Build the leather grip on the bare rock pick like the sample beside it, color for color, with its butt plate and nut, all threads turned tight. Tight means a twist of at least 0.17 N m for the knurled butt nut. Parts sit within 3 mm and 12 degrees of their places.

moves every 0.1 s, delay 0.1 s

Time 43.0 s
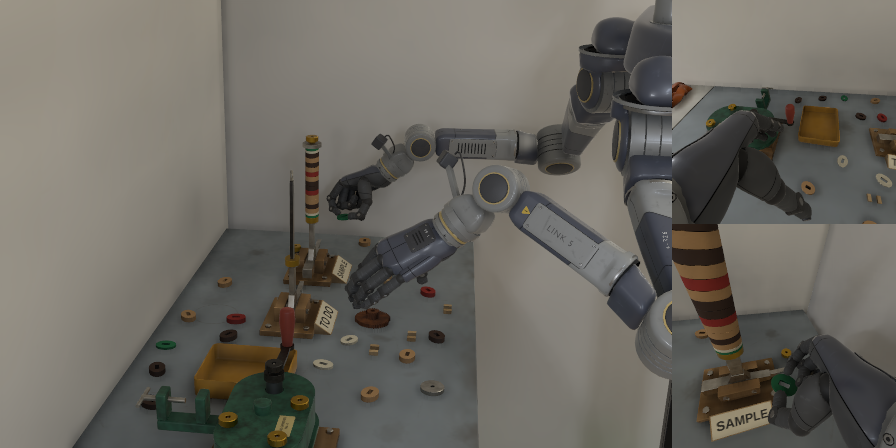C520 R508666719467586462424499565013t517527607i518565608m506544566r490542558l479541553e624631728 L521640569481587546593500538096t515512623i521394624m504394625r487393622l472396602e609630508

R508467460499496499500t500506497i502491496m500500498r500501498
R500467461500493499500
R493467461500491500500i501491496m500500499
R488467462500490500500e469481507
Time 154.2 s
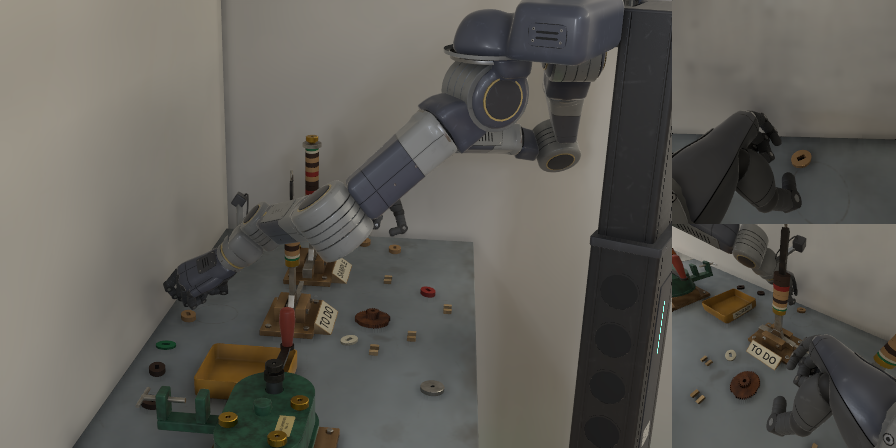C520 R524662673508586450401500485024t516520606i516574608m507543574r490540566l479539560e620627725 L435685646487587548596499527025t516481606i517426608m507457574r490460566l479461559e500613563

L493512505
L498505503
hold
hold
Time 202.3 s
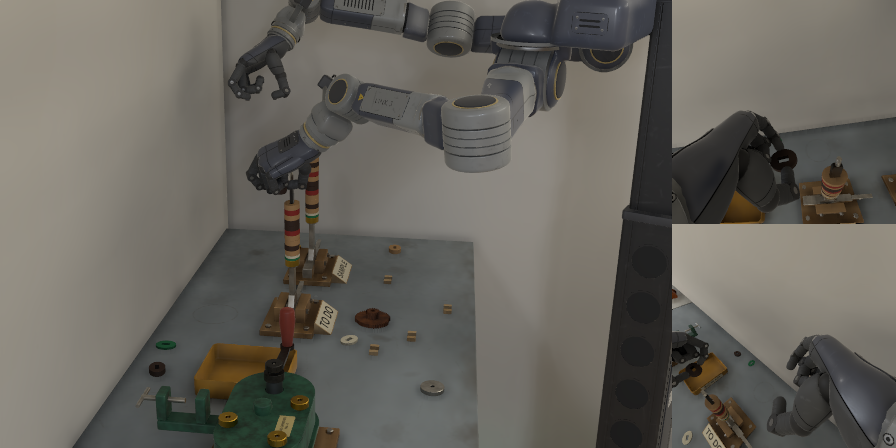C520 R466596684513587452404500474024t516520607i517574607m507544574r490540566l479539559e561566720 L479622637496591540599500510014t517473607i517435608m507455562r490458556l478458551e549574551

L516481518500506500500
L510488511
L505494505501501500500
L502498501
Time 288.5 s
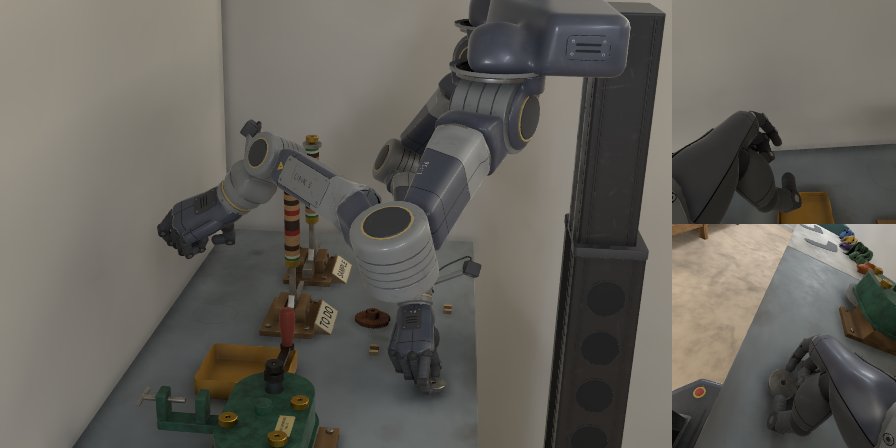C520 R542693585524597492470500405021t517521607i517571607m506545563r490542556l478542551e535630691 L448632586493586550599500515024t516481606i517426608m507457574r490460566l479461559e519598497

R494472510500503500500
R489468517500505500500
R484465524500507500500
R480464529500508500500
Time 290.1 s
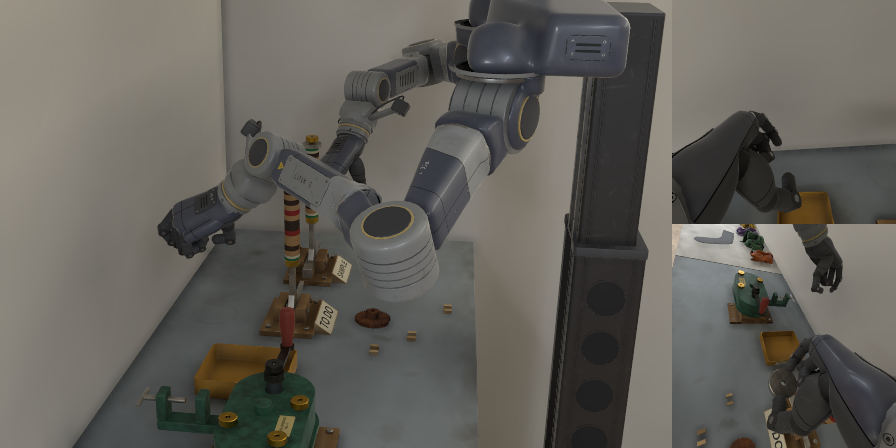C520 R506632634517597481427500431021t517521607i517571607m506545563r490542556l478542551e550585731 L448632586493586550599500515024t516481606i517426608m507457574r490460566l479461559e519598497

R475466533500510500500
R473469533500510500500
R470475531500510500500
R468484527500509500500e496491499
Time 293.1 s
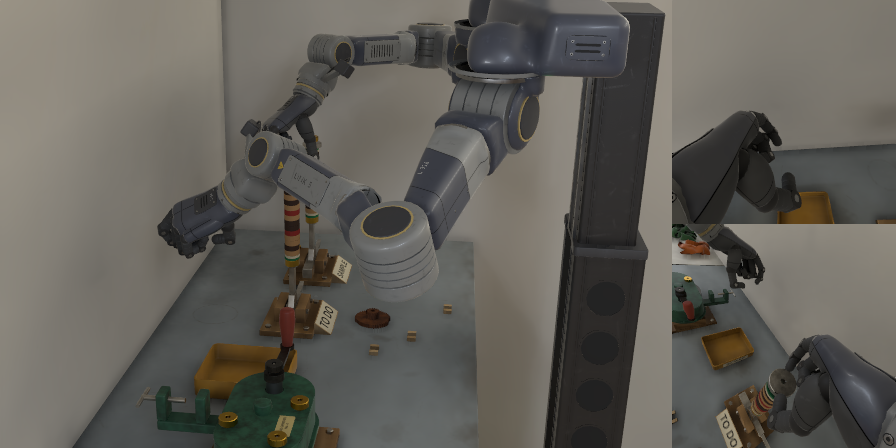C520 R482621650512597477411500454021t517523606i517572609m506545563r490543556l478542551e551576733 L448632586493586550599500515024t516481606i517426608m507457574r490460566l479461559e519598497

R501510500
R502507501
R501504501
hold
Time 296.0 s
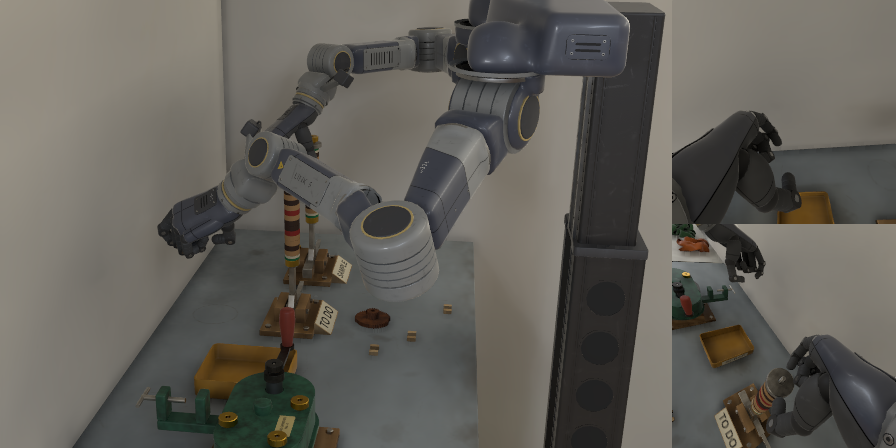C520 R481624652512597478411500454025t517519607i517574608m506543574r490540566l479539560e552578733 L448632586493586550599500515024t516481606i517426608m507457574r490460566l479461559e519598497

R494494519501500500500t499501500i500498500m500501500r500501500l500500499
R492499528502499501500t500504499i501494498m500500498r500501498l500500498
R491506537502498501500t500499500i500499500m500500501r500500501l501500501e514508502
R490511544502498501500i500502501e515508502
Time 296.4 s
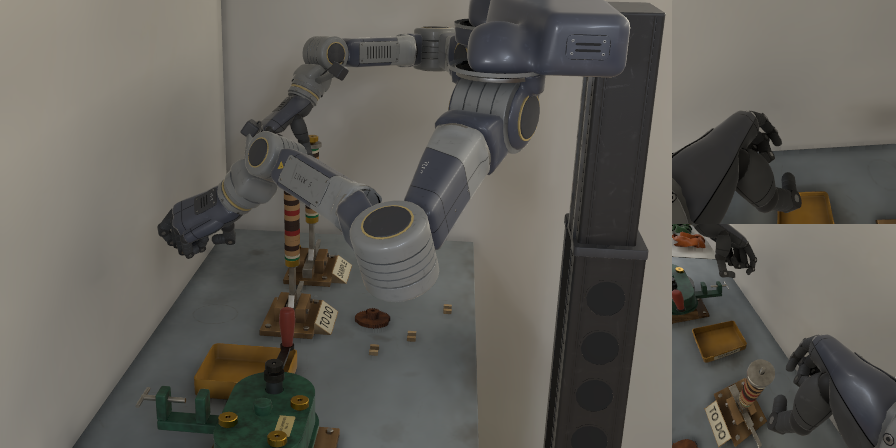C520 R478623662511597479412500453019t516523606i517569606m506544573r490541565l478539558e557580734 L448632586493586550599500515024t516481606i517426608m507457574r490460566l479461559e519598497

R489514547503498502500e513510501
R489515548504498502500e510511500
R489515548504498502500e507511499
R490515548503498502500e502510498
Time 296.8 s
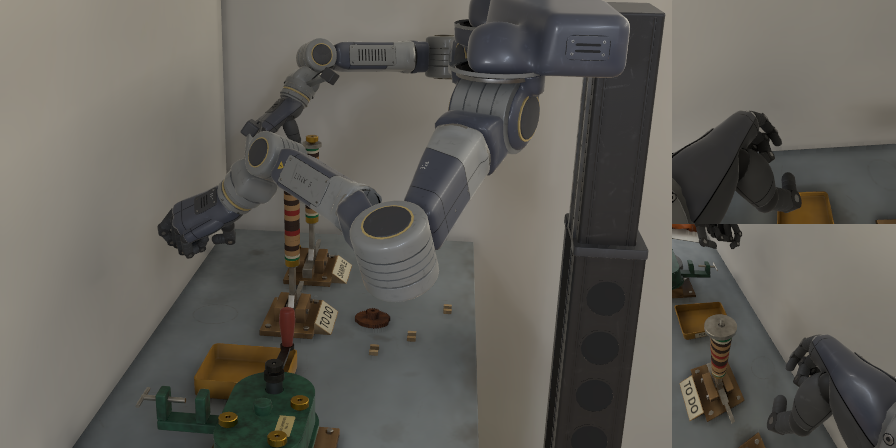C520 R473629680510598483413500451022t516521606i517572608m506543574r490540566l479539559e561583734 L448632586493586550599500515024t516481606i517426608m507457574r490460566l479461559e519598497

R490515548504498502500e500510498
R491515547504498502500e498508498
R493516546504498502500e497508498
R495520543503498502500e497510497
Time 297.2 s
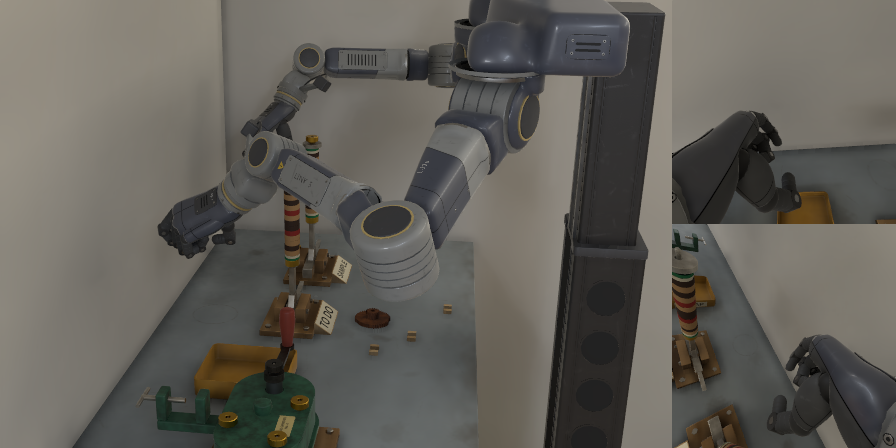C520 R468636705507599489415500448022t516521606i517572608m506543574r490540566l479539560e562588733 L448632586493586550599500515024t516481606i517426608m507457574r490460566l479461559e519598497

R500526538503499502500e499512497
R505532532503499502500e503515496
R510539527503500502500e505518495
R513543524503500502500
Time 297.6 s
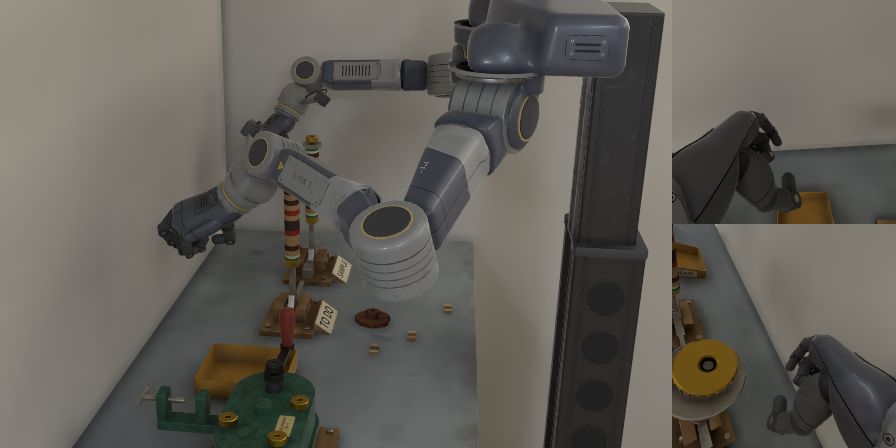C520 R468647719505600492416500446022t516521606i517572608m506543574r490540566l479539560e563593732 L448632586493586550599500515024t516481606i517426608m507457574r490460566l479461559e519598497

R515544522503500502500
R515544522503500501500
R514544522503500501500e502518491
R513543521503500502500e499516492
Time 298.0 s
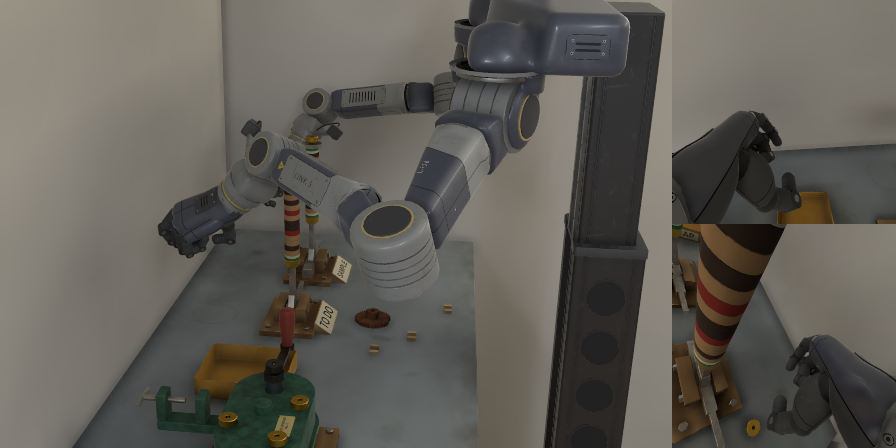C520 R475669731503600496416500446022t516521606i517572608m506543574r490540566l479539560e566605727 L448632586493586550599500515024t516481606i517426608m507457574r490460566l479461559e519598497

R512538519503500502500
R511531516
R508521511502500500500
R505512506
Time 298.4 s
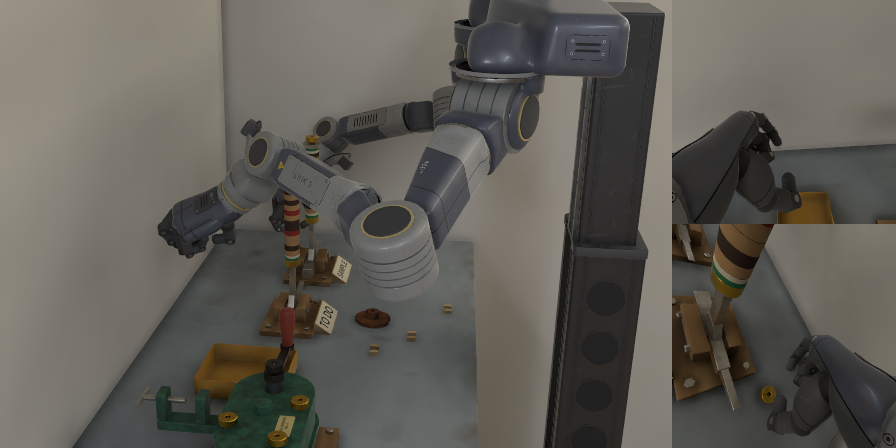C520 R479686740501600499416500446022t516521606i517572608m506543574r490540566l479539560e564610724 L448632587493586550599500515024t516481606i517426608m507457574r490460566l479461559e519598497

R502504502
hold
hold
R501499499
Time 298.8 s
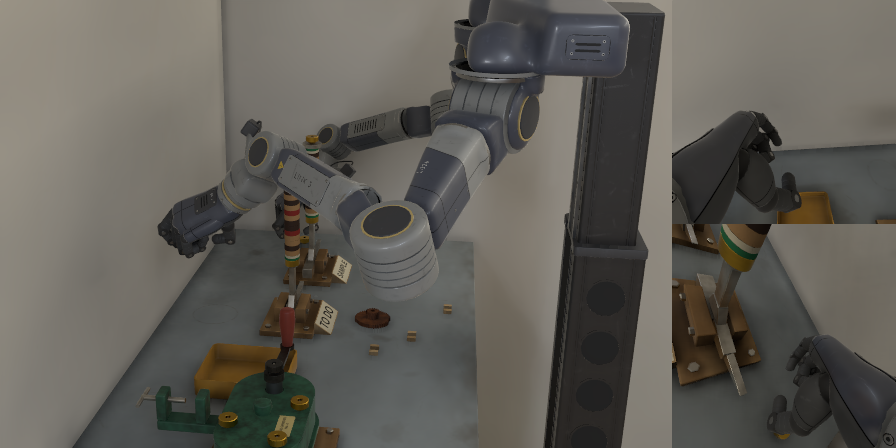C520 R480688741501600500416501446022t516521606i517572608m506543574r490540566l479539560e564611724 L448632586493586550599500515024t516481606i517426608m507457574r490460566l479461559e519598497

R501498499
R500493498
R499486496
R499475496
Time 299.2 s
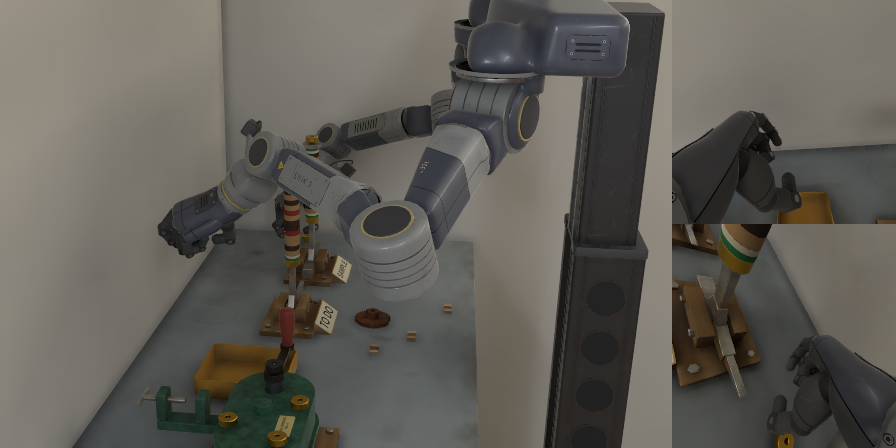C520 R480686740501600501416501446022t516521606i517572608m506543574r490540566l479539560e565610724 L448632587493586550599500515024t516481606i517426608m507457574r490460566l479461559e519598497

R499465498500501501500e510484509
R501461500e509481511
R502463502500500500500
R503473502
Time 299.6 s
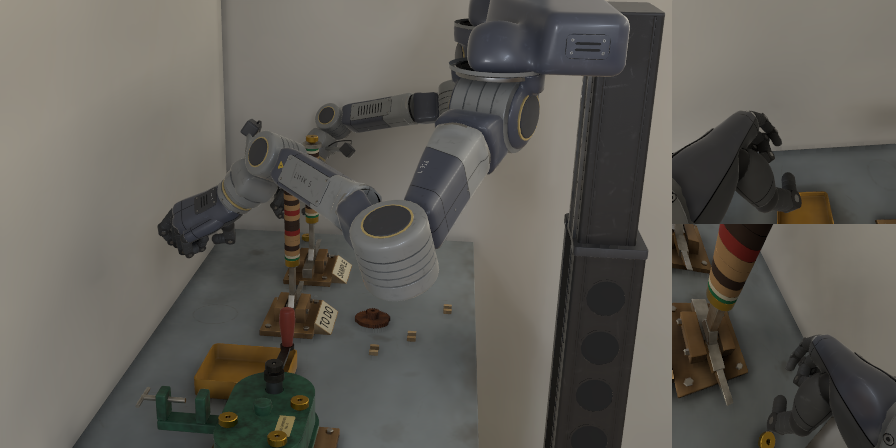C520 R479671740500600501415501447022t516521606i517572608m506543574r490540566l479539560e570603728 L448632586493586550599500515024t516481606i517426608m507457574r490460566l479461559e519598497

R503484502
R502492500
hold
hold
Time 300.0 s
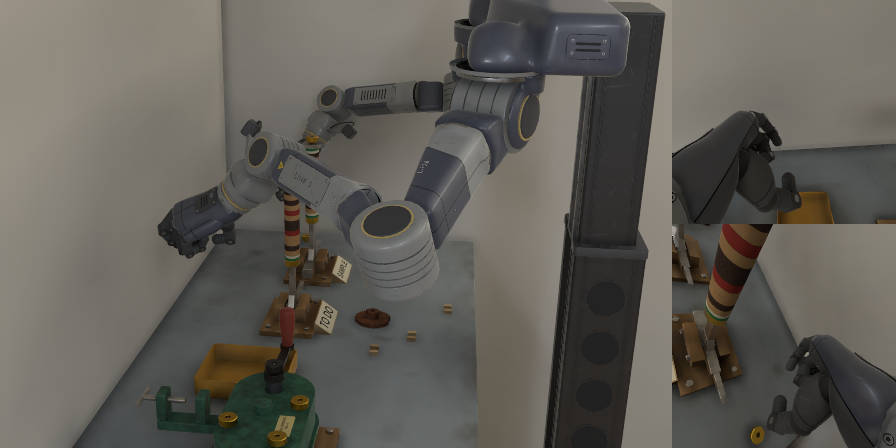C520 R480665741501600501415501447022t516521606i517572608m506543574r490540566l479539560e571601729 L448632587493586550599500515024t516481606i517426608m507457574r490460566l479461559e519598497

hold
R501500500500501500500
R503500500500503500500
R505500501500507500500
R506501501500511500500
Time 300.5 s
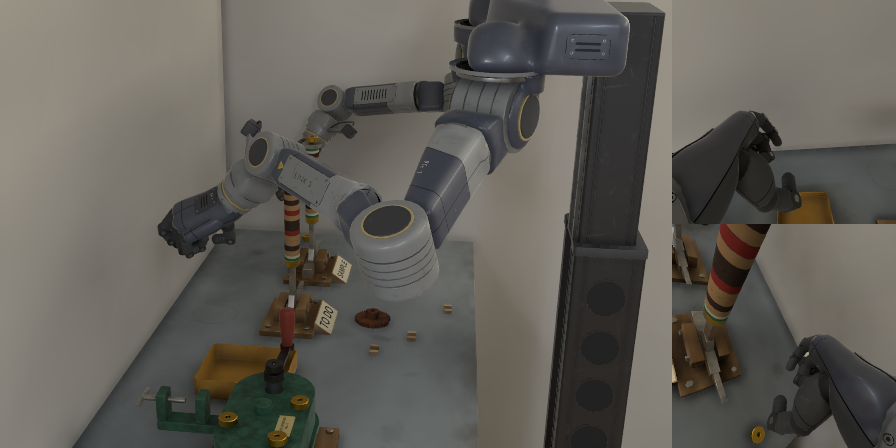C520 R480665741501600501414501449022t516521606i517572608m506543574r490540566l479539560e571601729 L448632586493586550599500515024t516481606i517426608m507457574r490460566l479461559e519598497

R506502502500514501500
R507504504500516501500e514501499
R506508507500517500500e514500498
R505510508500518500500e510502498
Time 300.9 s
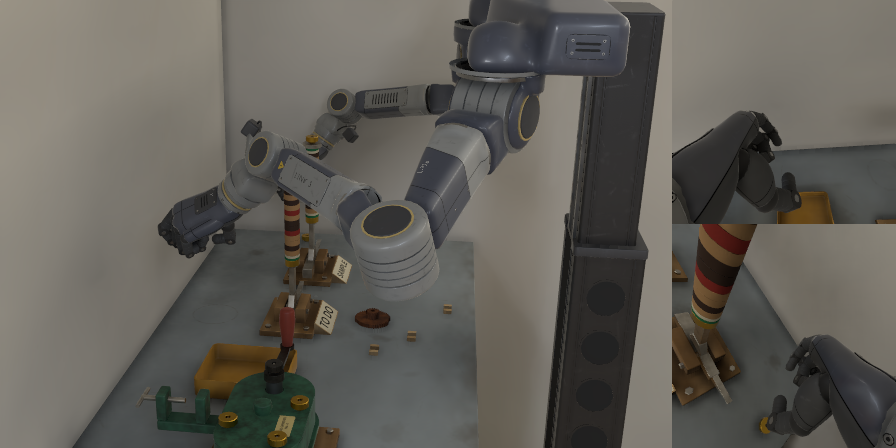C520 R483667743500600500405500470022t516521606i517572608m506543574r490540566l479539560e579602728 L448632586493586550599500515024t516481606i517426608m507457574r490460566l479461559e519598497

R504511508500518500500
R503512509500517500500
R503514510500517500500
R503514511500517501500
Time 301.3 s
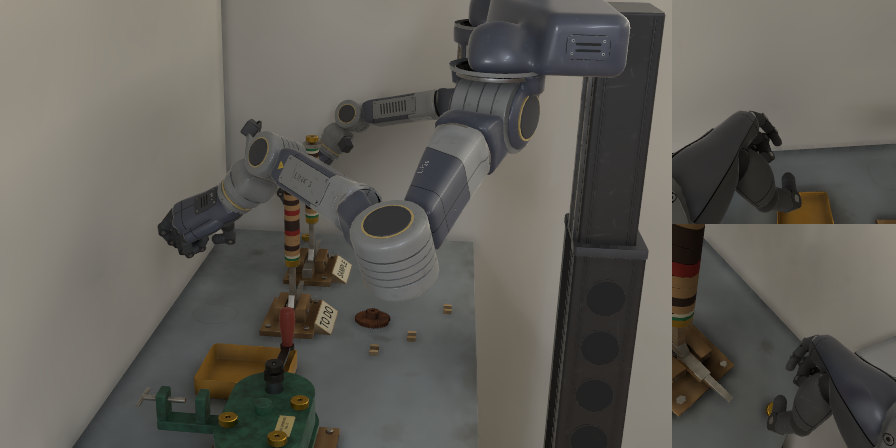C520 R484673747501600500400501497022t516521606i517572608m506543574r490540566l479539560e582604727 L448632586493586550599500515024t516481606i517426608m507457574r490460566l479461559e519598497

R503515511501517501500e501502499
R503517511501517500500
R503517512500517500500
R502518511500517500500
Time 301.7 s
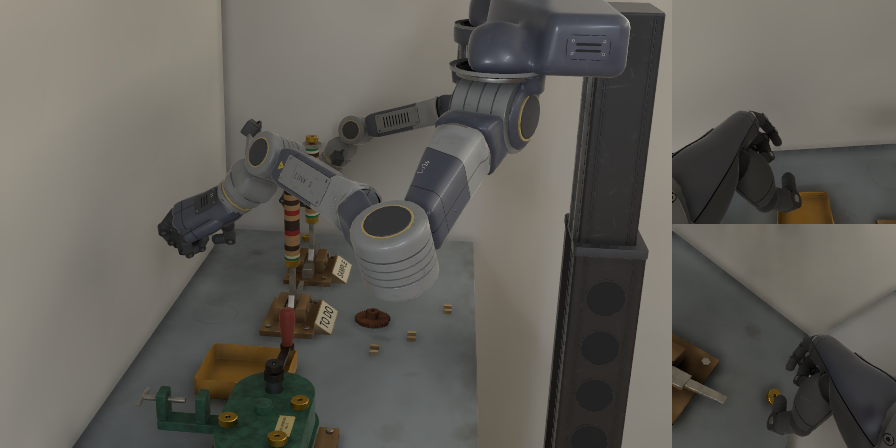C520 R485680752500600500403500523022t516521606i517572608m506543574r490540566l479539560e582606726 L448632586493586550599500515024t516481606i517426608m507457574r490460566l479461559e518598497

R502515510500515500500
R502513508500513500500
R502508506501509500500
R501505503501505500500
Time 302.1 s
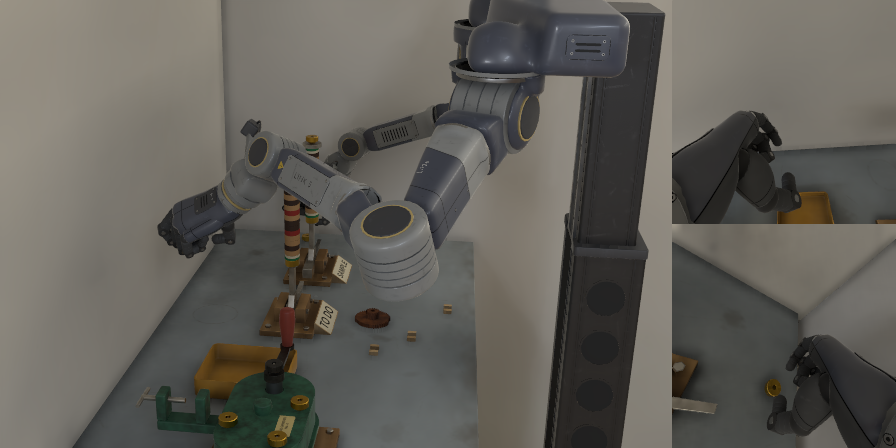C520 R486687756500600499410500543022t516521606i517572608m506543574r490540566l479539560e580609724 L448632587493586550599500515024t516481606i517426608m507457574r490460566l479461559e518598497

hold
R501500500500501500500
hold
hold
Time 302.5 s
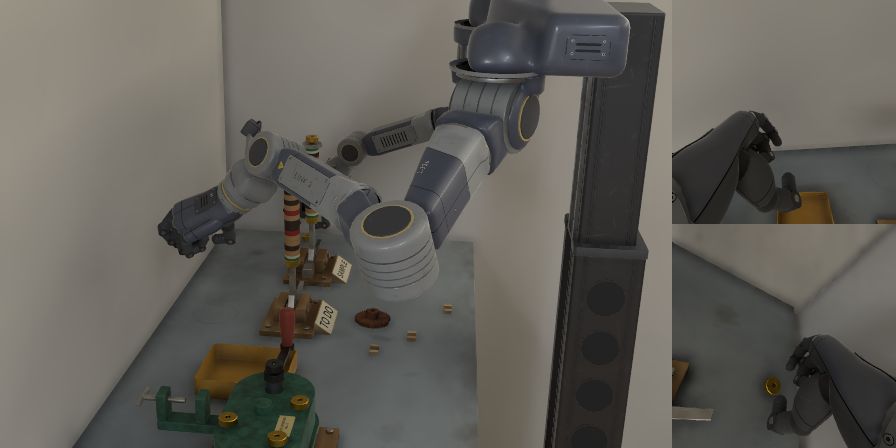C520 R486688757500600500411500546022t516521606i517572608m506543574r490540566l479539560e580610724 L448632586493586550599500515024t516481606i517426608m507457574r490460566l479461559e519598497

R501501499
R501504498e497499501
R501508498
R501511498
R501512498
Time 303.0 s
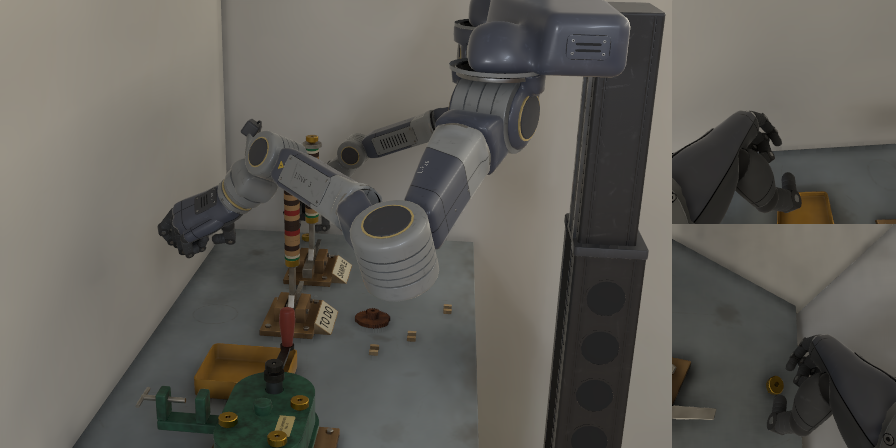C520 R486691757500600500411500546022t516521606i517572608m506543574r490540566l479539560e579611724 L448632586493586550599500515024t516481606i517426608m507457574r490460566l479461559e519598497

R501510499
R501506500
R500503499
hold
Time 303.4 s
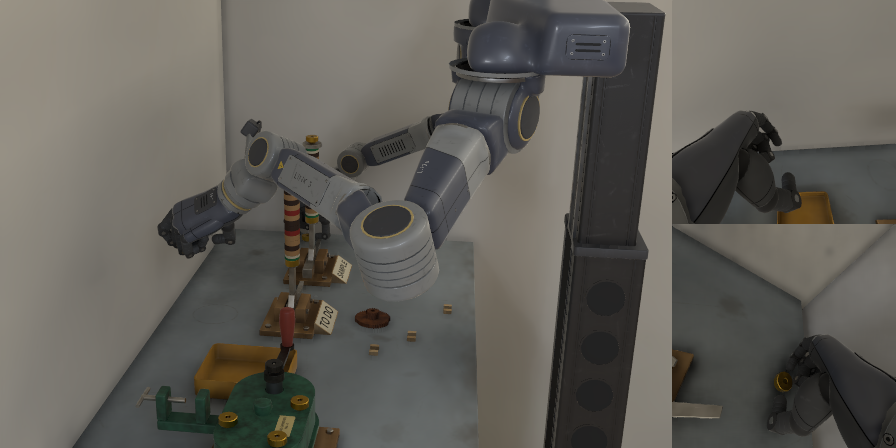C520 R486695757500600500411500546022t516521606i517572608m506543574r490540566l479539560e578612723 L448632587493586550599500515024t516481606i517426608m507457574r490460566l479461559e519598497

hold
Rt500504500i500496500
Rt501505500i500495500
Ri501495500
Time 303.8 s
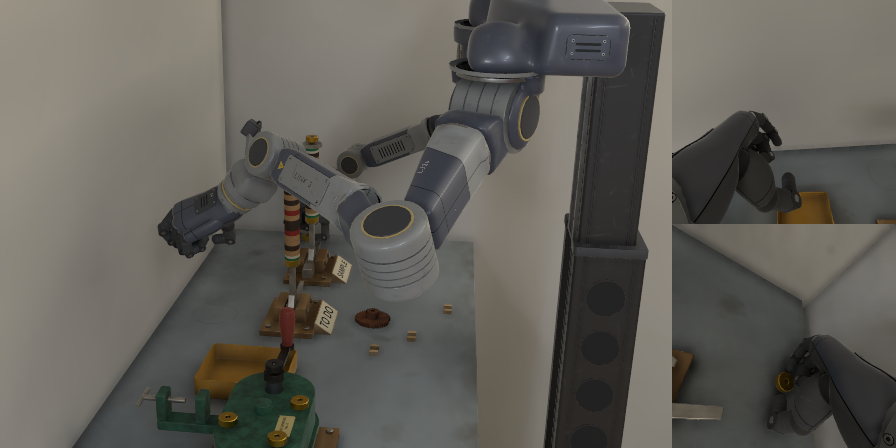C520 R486695757500600500411500546019t516523606i517570608m506543574r490540566l479539560e578612723 L448632586493586550599500515024t516481606i517426608m507457574r490460566l479461559e519598497

Ri501495500
Rt500502500i500495500
Ri500495500
Ri500499500
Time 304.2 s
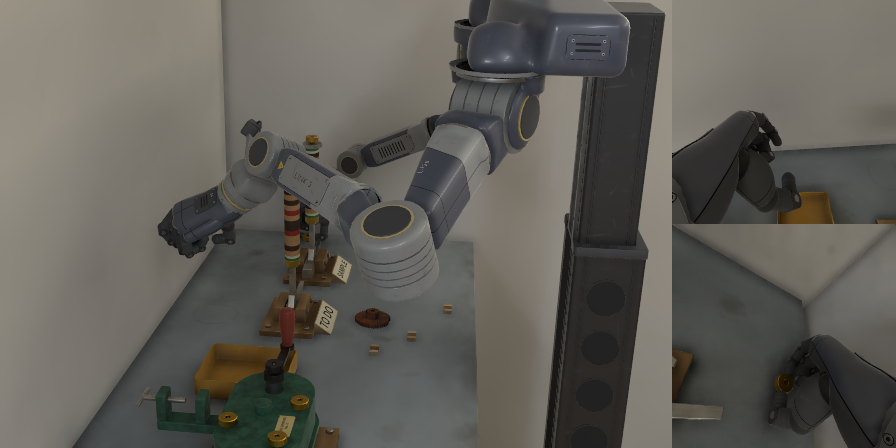C520 R486695757500600500411500546012t517527606i518564608m506543574r490540566l479539560e578612723 L448632586493586550599500515024t516481606i517426608m507457574r490460566l479461559e519598497

Ri500498499m500500499r500500499
Rt501503499i501497498m500500497r500500497l500500497
hold
Rt500503499i501495498m500500497r500500497
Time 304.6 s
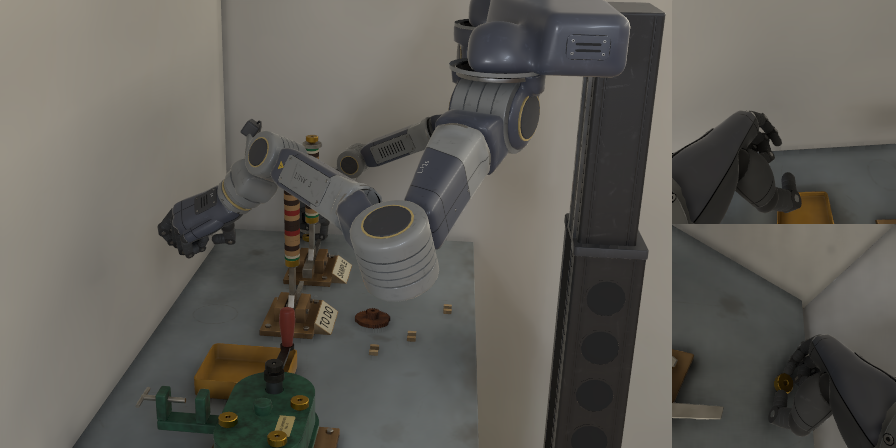C520 R486695757500600500411500546011t518528606i518564608m506543572r490540564l479539557e578612723 L448632587493586550599500515024t516481606i517426608m507457574r490460566l479461559e519598497

Rm500500497r500500497l500500498
Rm500500497r500500497l500500498
Rm500500497r500500497l500501498
R501497499
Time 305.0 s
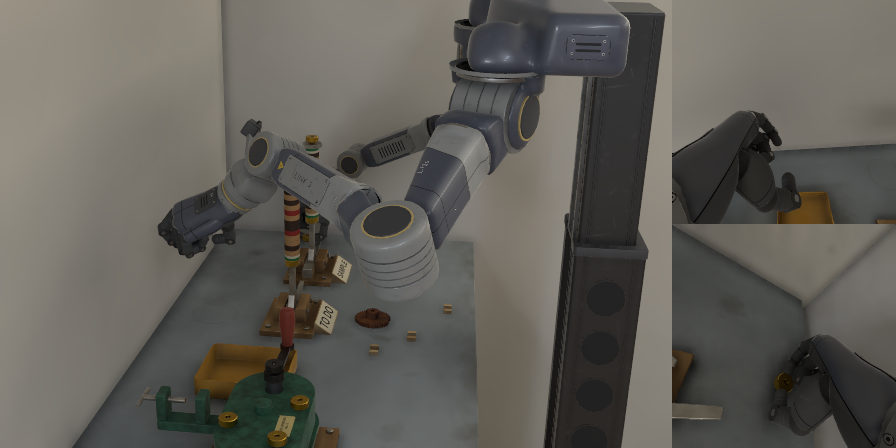C520 R486695757500600500411500546010t518528606i518564608m506544568r490540560l479540555e578612723 L448632586493586550599500515024t516481606i517426608m507457574r490460566l479461559e519598497

R501493499m500500497r500501498l500501498
R501486500
R500480499
R496473497500501501500m500501499r499501499l500501499
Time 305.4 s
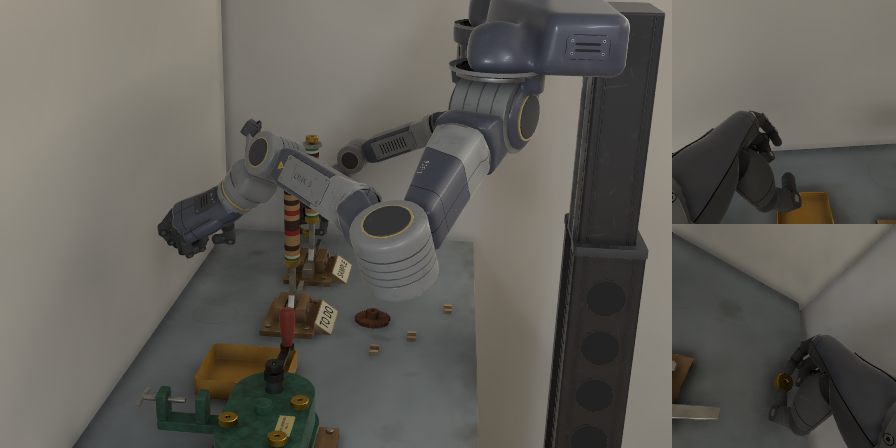C520 R486691757500600500411500546010t518528606i518564608m507544565r491541559l478541553e579611723 L448632587493586550599500515024t516481606i517426608m507457574r490460566l479461559e519598497

R491466495500502501500e500487508
R484461491500503500500
R478457488500503499500
R475455487500504500500
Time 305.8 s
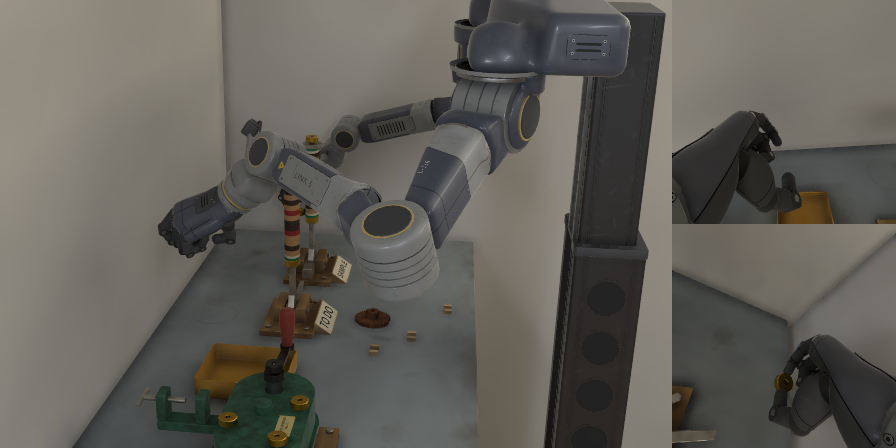C520 R481676754500600500413500549011t518528606i518564608m506544565r490542558l478542552e579607726 L448632587493586550599500515024t516481606i517426608m507457574r490460566l479461559e519598497

R473454487500504500500e479481510
R473454487500504500500e476478510
R474454486500504500500e475480508
R476456483500503500500e476479507
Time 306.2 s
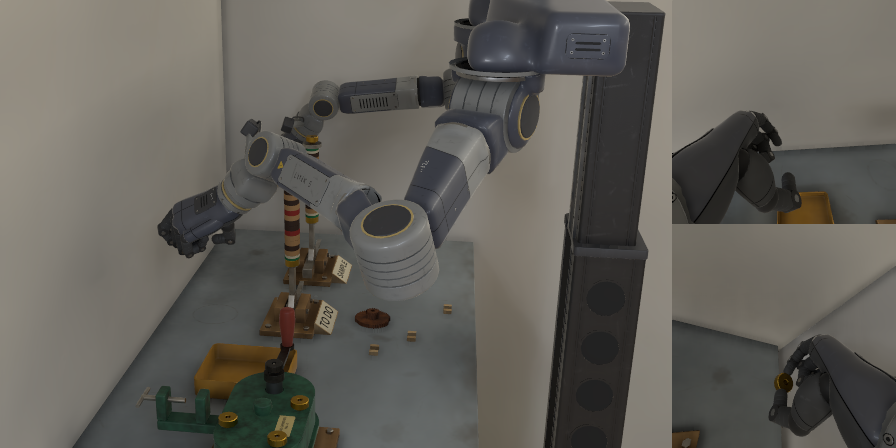C520 R468656749500600500416500554011t518528606i518564608m506544565r490542558l478542552e571599730 L448632587493586550599500515024t516481606i517426608m507457574r490460566l479461559e519598497

R479459478
R486466470500497500500
R494474463500493500500
R500480455500489500500e497492502
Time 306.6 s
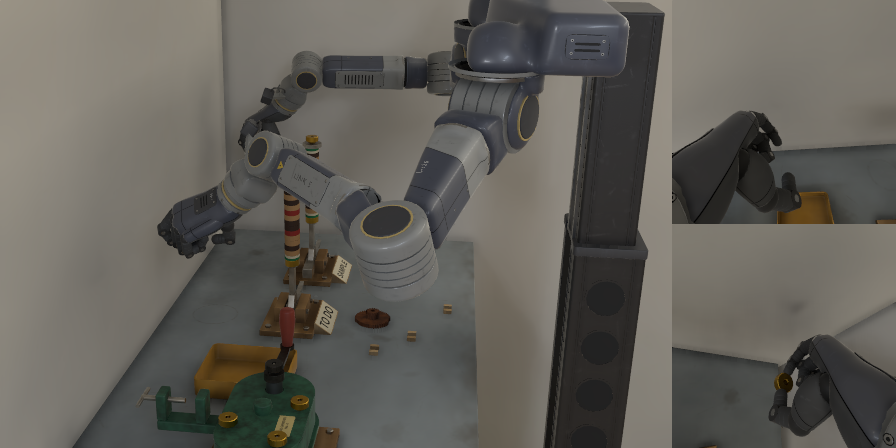C520 R460639735500600500414500552011t518528606i518564608m506544565r490542558l478542552e562590733 L448632586493586550599500515024t516481606i517426608m507457574r490460566l479461559e519598497

R504484449500487500500e499493502
R507486447500486500500e498495501
R507486447500486500500e494496500
R507487447499486500500e492495500
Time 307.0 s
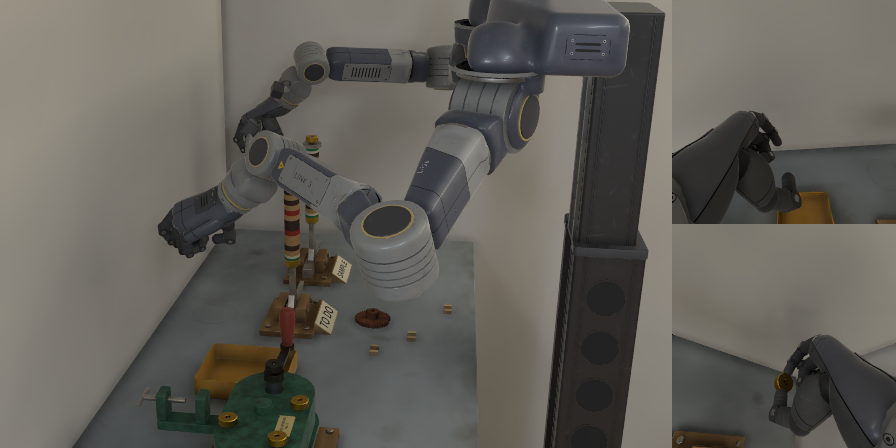C520 R462633716500600501407499536011t518528606i518564608m506544565r490542558l478542552e561588733 L448632586493586550599500515024t516481606i517426608m507457574r490460566l479461559e519598497

R508486447499487500500e488495499
R512486449500490500500e488496499
R517485451500493500500e487493499
R522484453500495500500e487493499
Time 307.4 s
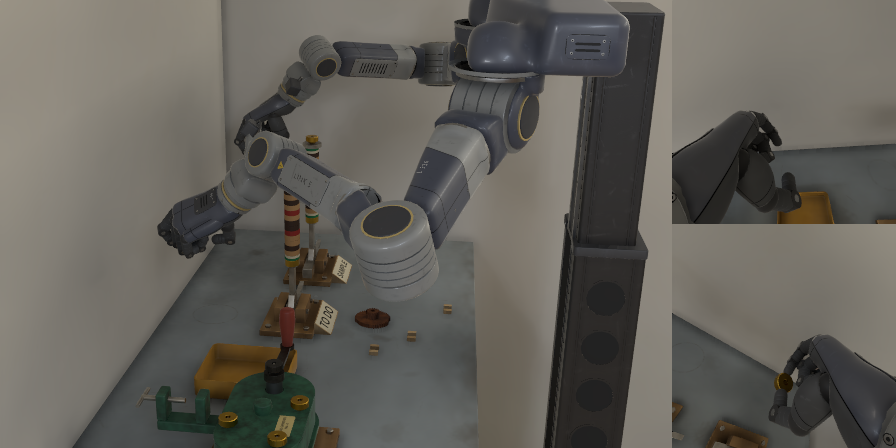C520 R467626690499600501402499518011t518528606i518564608m506544565r490542558l478542552e556585733 L448632586493586550599500515024t516481606i517426608m507457574r490460566l479461559e519598497

R525484454499497500500e484493497
R527485454e480493496
R527485455500499500500e474491494
R524486459500498500500e471491491
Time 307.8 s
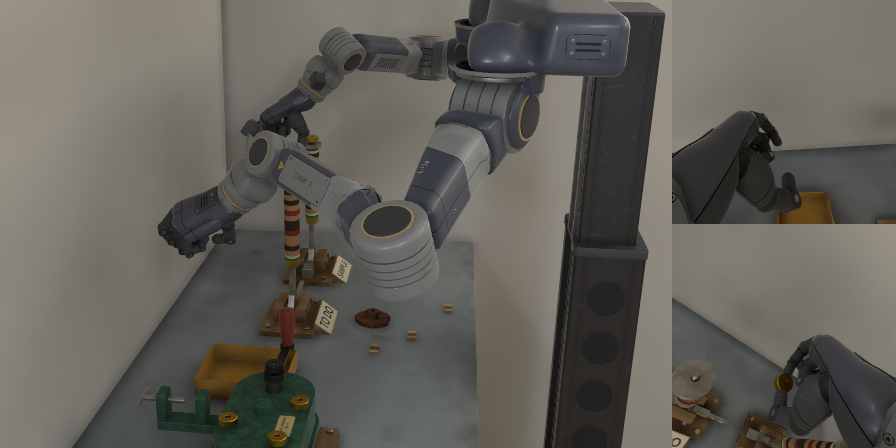C520 R478620670499600500401499515011t518528606i518564608m506544565r490542558l478542552e548582731 L448632586493586550599500515024t516481606i517426608m507457574r490460566l479461559e519598497

R520488465e472491491
R515492476
R510495486
R505497494
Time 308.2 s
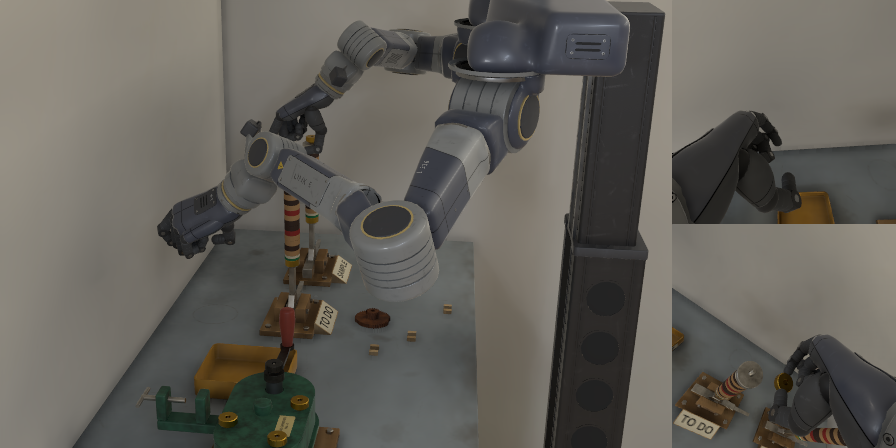C520 R484616659499600500401499514011t518528606i518564608m506544565r490542558l478542552e538579728 L448632586493586550599500515024t516481606i517426608m507457574r490460566l479461559e519598497

hold
R501500500
hold
Rt499503498i501494498r500501499
R500499497t499505497i501492497m500500499
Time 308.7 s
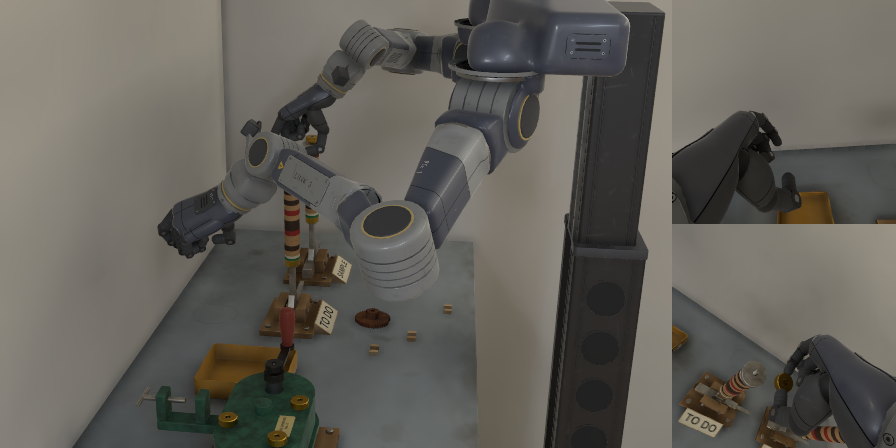C520 R485616658499600500401499514011t518528606i518564608m506544565r490542558l478542552e538579728 L448632586493586550599500515024t516481606i517426608m507457574r490460566l479461559e519598497

R499499495r500501499l500500499
R498500491500500499500r500501499
R496501487t500504498m500501499
R496501486
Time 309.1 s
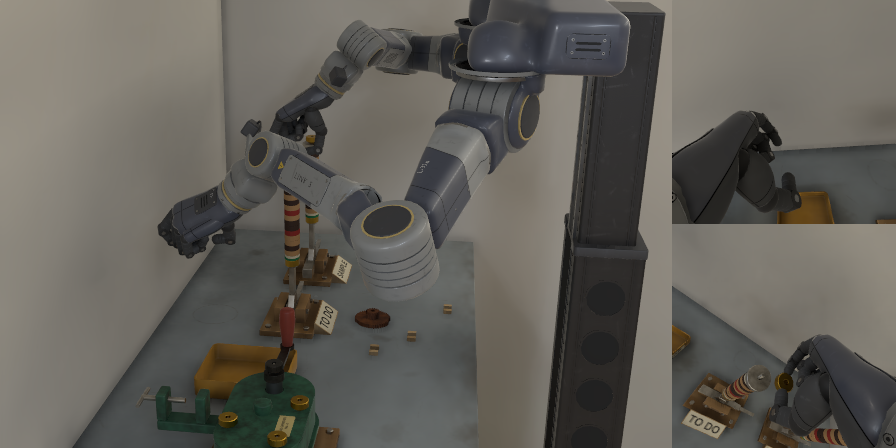C520 R483616654500600500401500514011t517529606i517564608m507545563r490543556l478542551e532578725 L448632586493586550599500515024t516481606i517426608m507457574r490460566l479461559e519598497

R497502488
R498505491
R499507495
R501507499e500502500
